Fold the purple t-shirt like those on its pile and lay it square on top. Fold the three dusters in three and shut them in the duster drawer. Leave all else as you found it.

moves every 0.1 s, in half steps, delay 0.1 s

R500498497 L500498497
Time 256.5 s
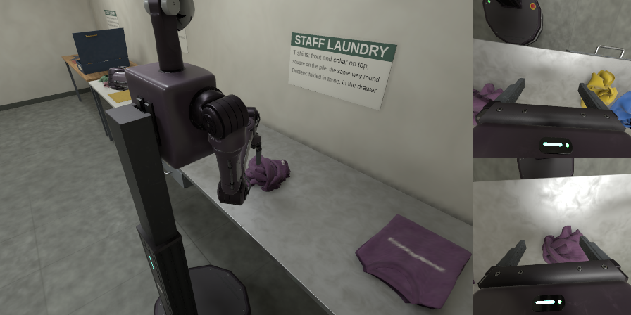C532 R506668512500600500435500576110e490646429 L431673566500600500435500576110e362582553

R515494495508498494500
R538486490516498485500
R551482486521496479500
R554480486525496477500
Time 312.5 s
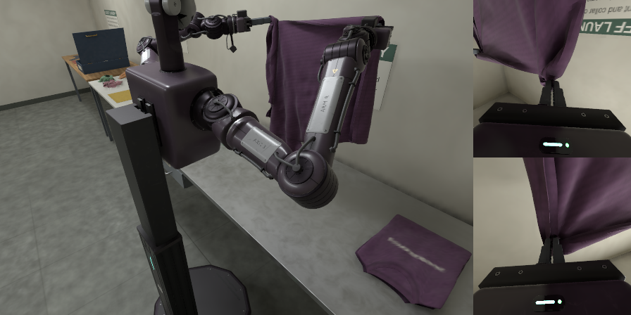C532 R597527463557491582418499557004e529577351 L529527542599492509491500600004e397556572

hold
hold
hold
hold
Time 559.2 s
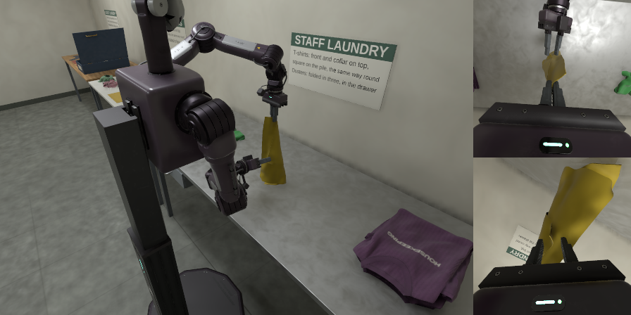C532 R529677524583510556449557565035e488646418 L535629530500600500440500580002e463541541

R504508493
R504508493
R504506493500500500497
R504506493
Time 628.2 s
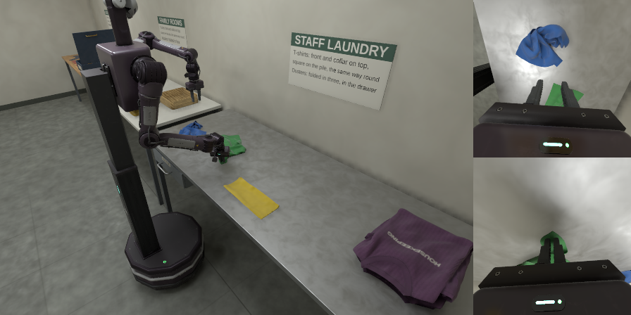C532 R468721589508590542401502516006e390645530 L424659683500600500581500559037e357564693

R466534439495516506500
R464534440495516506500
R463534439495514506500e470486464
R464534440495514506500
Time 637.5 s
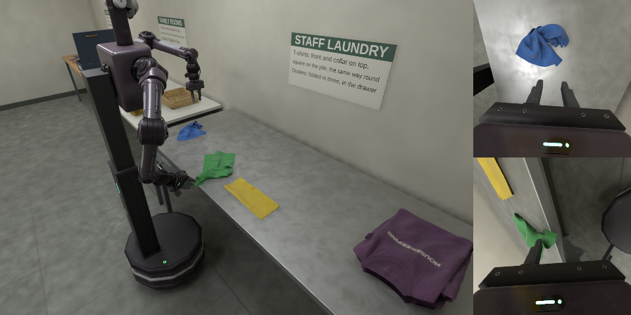C532 R432716530550563559438574475040e418606463 L424659683500600500581500559037e357564693

R492500493497476476500
R492500493498476475500
R491502492498476475500
R490502494497476476500
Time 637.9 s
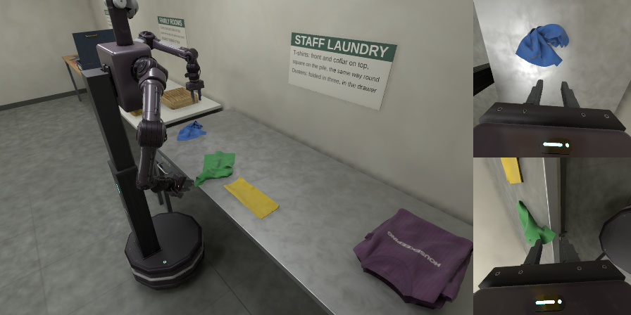C532 R430717528549555567458583463040e417609465 L424659683500600500581500559037e357564693

R493500496499486486500
hold
hold
R498500499500500500500
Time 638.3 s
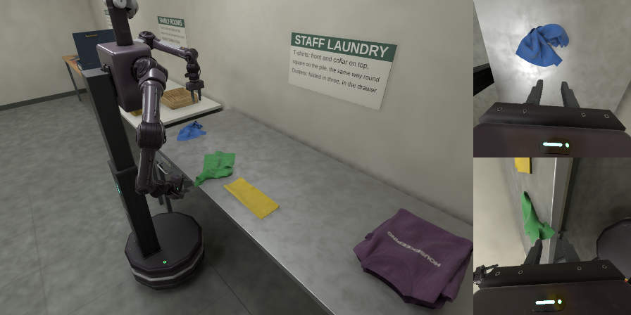C532 R429717527548550572472586458040e416610466 L424659683500600500581500559037e357564693

R500500500500500500497
R501504508501502498500
R504510517
R504512520503502497500
R506512518503502497500
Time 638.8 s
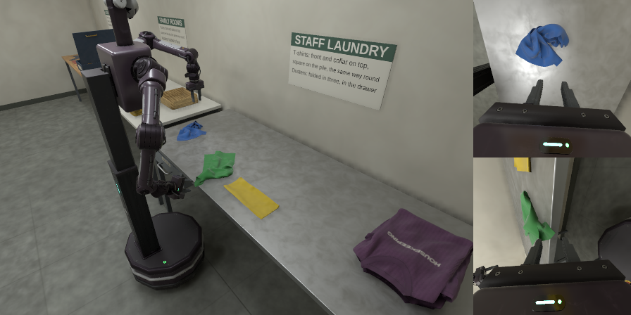C532 R430718530549549572472587459037e415612466 L424659683500600500581500559037e357564693

R506510518503504497497
R504510520
R505506515501502498497
R507502514
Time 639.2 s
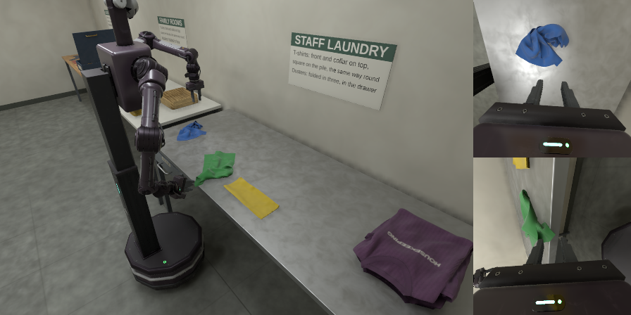C532 R431721534551547572473588461031e412616469 L424659683500600500581500559037e357564693

R508500512
R510498513
R508498512
R508498512500500500497
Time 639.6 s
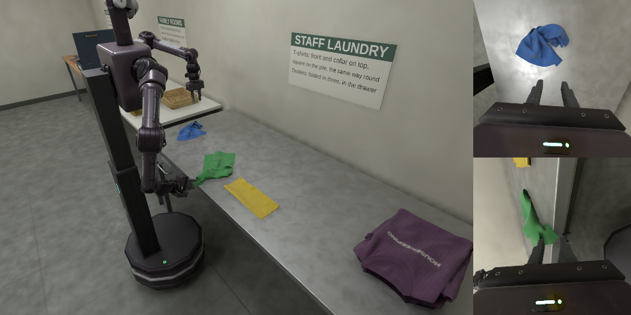C532 R433721537551547572473588462031e413617469 L424659683500600500581500559037e357564693

R505494507
R502490501500500500497
R497488497
R497488497500500500497
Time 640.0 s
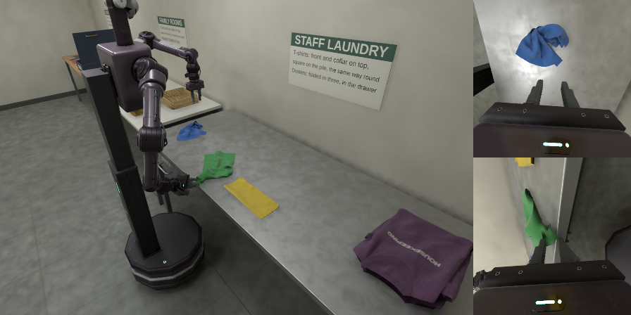C532 R434720538551547572473588461025e414616469 L424659683500600500581500559037e357564693

R497488500
R499490502500500500497
R500494503
R502496504
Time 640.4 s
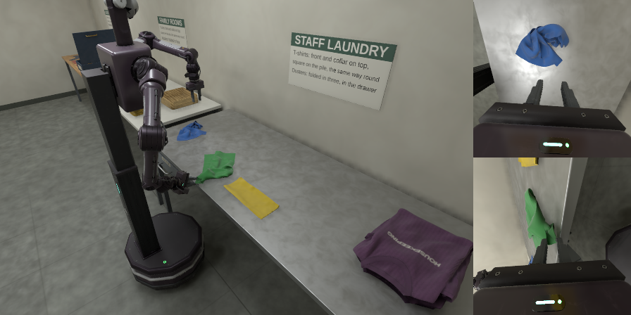C532 R434717538551547572473588461019e416614468 L424659683500600500581500559037e357564693

R503498503
R503500503
R505500504
R503498505500500500497
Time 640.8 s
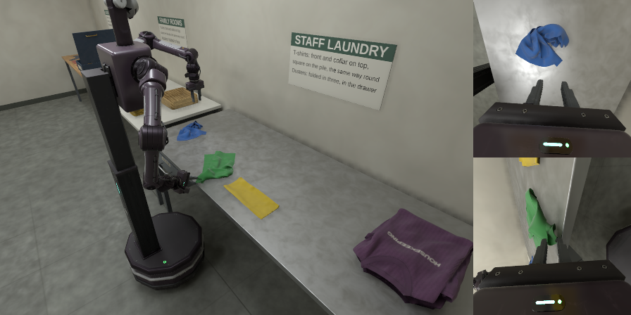C532 R435717539551547572473588461019e416614468 L424659683500600500581500559037e357564693

hold
R499500502501500498497
R498500499501500498497
hold
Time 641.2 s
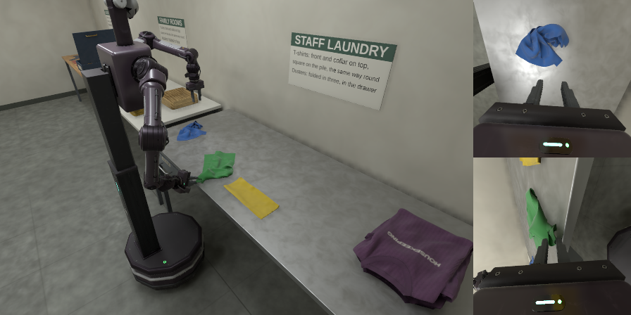C532 R436717540551547572473588462016e416615468 L424659683500600500581500559037e357564693

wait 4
R499500502
hold
hold
hold
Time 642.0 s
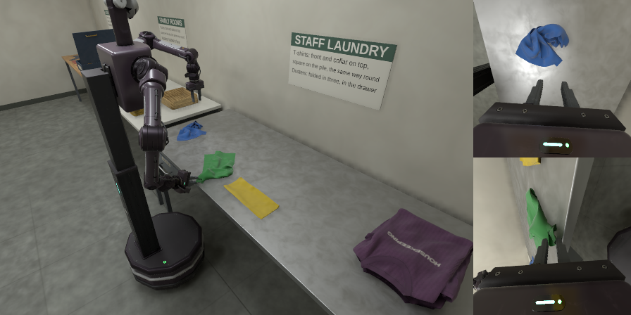C532 R436717540551547572473588462016e416615468 L424659683500600500581500559037e357564693

R498500499500500500497
R498502499
R497504497500500500497
R497504497500498500497
R500502497500498500497
R500502497500500500497
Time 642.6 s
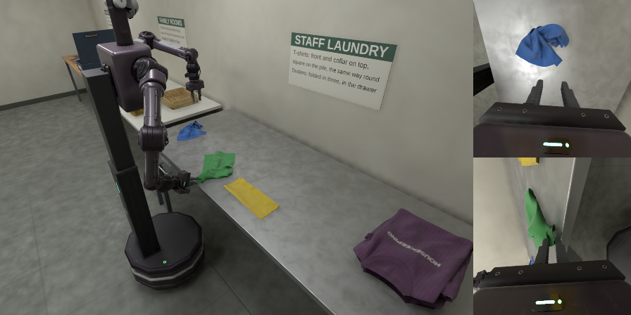C532 R436718540551547572473588461013e416615469 L424659683500600500581500559037e357564693

R498502499
R498502499500500500497
hold
R498500499500500500497
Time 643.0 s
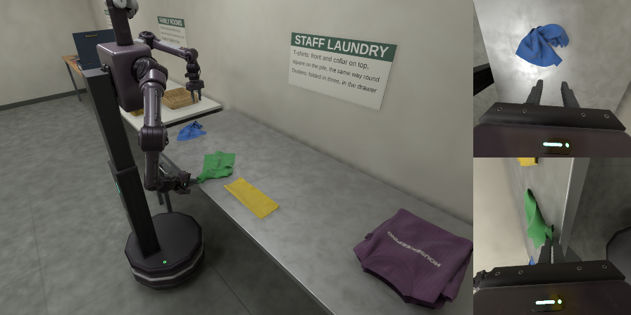C532 R436719539551547572473588461004e416615469 L424659683500600500581500559037e357564693

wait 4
R498500499500500500506
hold
hold
hold
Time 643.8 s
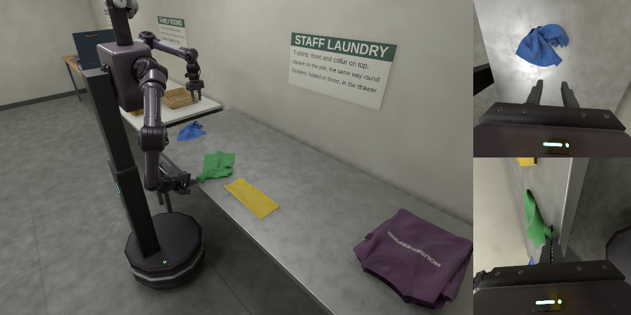C532 R436719539551547572473588461002e416615469 L424659683500600500581500559037e357564693

hold
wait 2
R504478514492502506500
R509458526484506513500
R511450530481506516500
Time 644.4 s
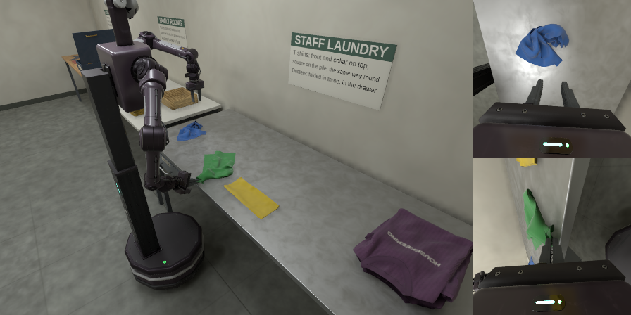C532 R436717540550550571471587460002e418614468 L424659683500600500581500559037e357564693

R509450532481504516500
R509450532480504514500
R508450531481506513500
R509450529483506514500
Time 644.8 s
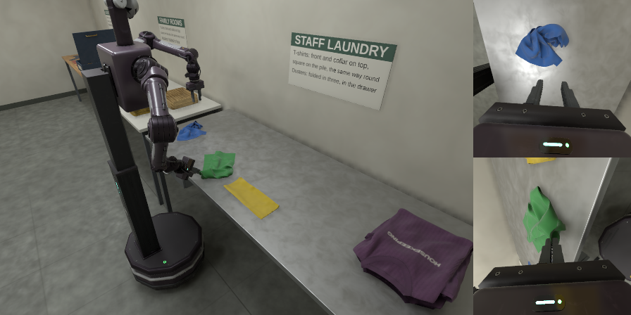C532 R439706547546565560459576449002e429603465 L425659683500600500581500559037e357564693

R509450529481504516500
R511450530481504516500
R509448532483506514500
R508448536484506513500
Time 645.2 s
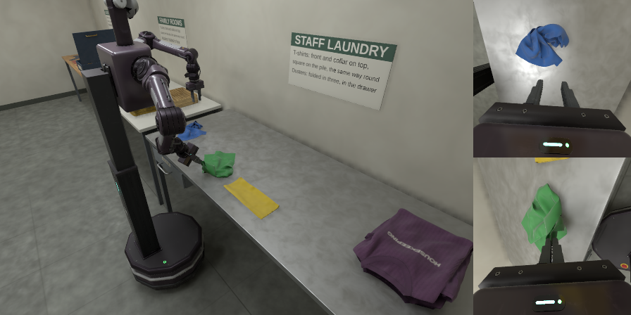C532 R442696554540578548449563441002e438596465 L424659683500600500581500559037e357564693

R510448543488504511500
R511448546491504511500
R512448544492504509500
R508458536493504508500
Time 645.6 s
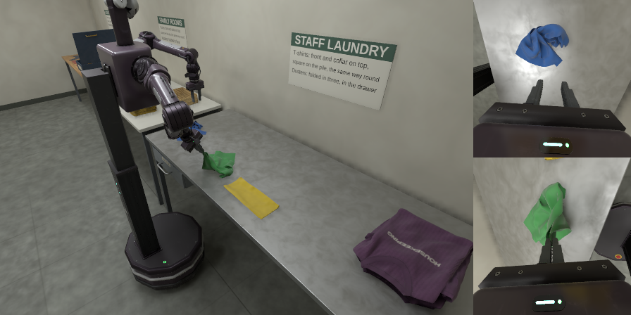C532 R445684563534586539442552437002e444593467 L424659683500600500581500559037e357564693

R503468527495502506500
R502474523495502506500
R501476520495502506500
R500480516
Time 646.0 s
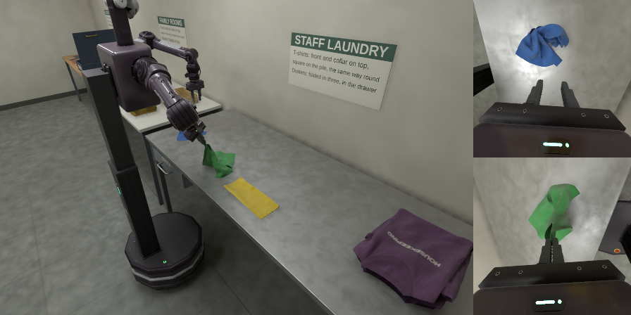C532 R447676570531589534438546437002e447594469 L424659683500600500581500559037e356564693

R501486511497500503500
R499488510496502505500e474584530
R499488510495502503500e475594544
R500486513497500503500e499576560
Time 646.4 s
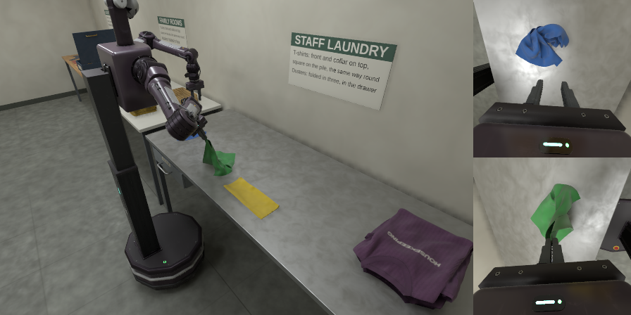C532 R448672574529590532436543436002e443606473 L424659683500600500581500559037e356564693

R497486516499500504500e543538569
R501488511496500505500e578500569
R500488513e587472567
R499490510497500503500e582452558
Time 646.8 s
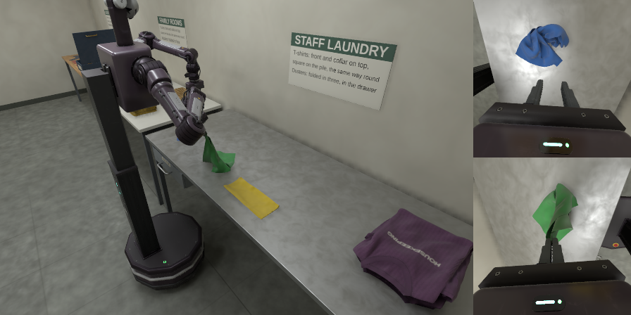C532 R449668577527591531435541436002e451615485 L424659683500600500581500559037e356564693

R504490501496502502500e570444547
R503488503497502503500e557446544
R502486507497502503500e549452545
R502488507497502503500e539454541
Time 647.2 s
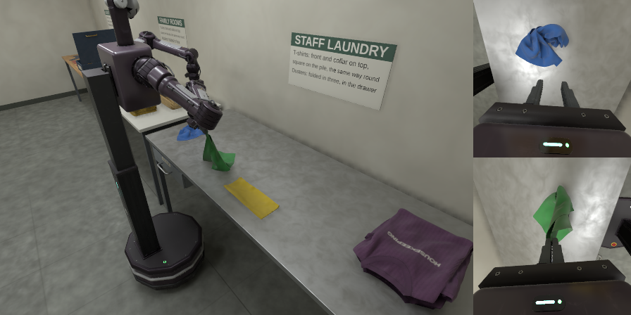C532 R450666579526592528434538436002e467604495 L424659683500600500581500559037e356564693

R503488508497502503500e531458535
R502488510497500503500e525466532
R502484513497500503500e524464536
R506472521496502505500e531446556
